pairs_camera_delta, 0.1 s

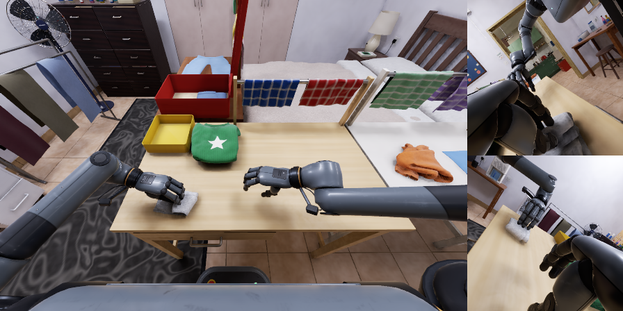R 77 120 553, -35 53 78, -89 -46 -9, 49, tips 17 14 124, 27 80 125, 6 80 125, -16 80 121. L -203 157 558, 47 63 61, -87 23 44, 9, tips 17 -33 124, 25 -59 125, 6 -59 124, -14 -59 121. Base. Head 0 50. Camera 1349, 0 -64 -77

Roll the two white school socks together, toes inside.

R: position x=+0 y=+0 z=+0 rotation rx=+0.0 ry=+0.0 rz=+0.1 grip=+1 thumb thumb_x=+0 thumb_y=+1 thumb_z=+0 index index_x=+0 index_y=+0 index_z=+0 ring ring_x=+0 ring_y=+0 ring_z=+0 | L: position x=-3 y=+0 z=+0 rotation rx=+0.2 ry=-5.0 rz=+4.9 grip=+4 thumb thumb_x=+0 thumb_y=+2 thumb_z=+0 index index_x=+0 index_y=-2 index_z=+0 middle middle_x=+0 middle_y=-3 middle_z=+0 ring ring_x=+0 ring_y=-3 ring_z=+0
